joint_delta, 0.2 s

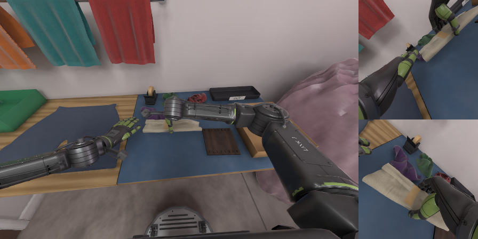R joints 79 16 -87 98 43 -84 81, 513 20 877, -1 0 -100, 100 4 -1, 63, tips 15 4 124, 21 83 125, 4 82 125, -13 81 122, -28 90 109. L joints 68 72 -92 135 15 -52 75, 436 211 867, 29 -8 -95, -93 23 -30, 30, tips 56 -104 74, 26 -144 97, 4 -154 102, -18 -145 97, -40 -125 83. Torso joints 374. Base. Head -3 46. Camera 104 -2 1343, 69 -4 -72, -5 -100 0

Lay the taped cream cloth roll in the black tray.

R500500500501500499500485t500519499i499489499m500497500r500497500l500500500 L500501500501499500500499t499500500i500500500m500501500r500500500l500500500 B502497500
